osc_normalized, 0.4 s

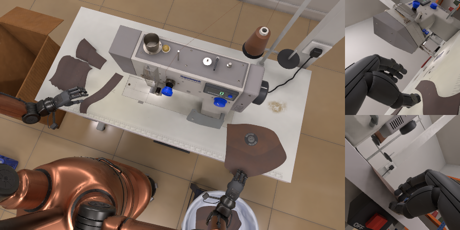R 334 -612 758, 77 -20 -61, 59 -15 79, 12, tips 13 25 105, 18 50 105, 3 48 106, -10 48 103. L 433 129 814, 53 -53 -66, -47 47 -75, 44, tips 13 -11 105, 18 -68 106, 3 -67 105, -10 -68 102. Camera 226 -362 1801, 25 9 -97, 31 -95 -1

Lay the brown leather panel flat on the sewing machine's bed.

[0.000, 0.000, 0.000, 0.000, 0.000, 0.000, 1.00, -0.003, 0.037, 0.001, 0.000, -0.040, 0.001, 0.000, -0.042, -0.001, 0.000, -0.043, -0.003, 0.000, 0.000, 0.000, 0.000, 0.000, 0.000, -0.09, 0.000, 0.000, 0.000, 0.000, 0.000, 0.000, 0.000, 0.000, 0.000, 0.000, 0.000, 0.000]
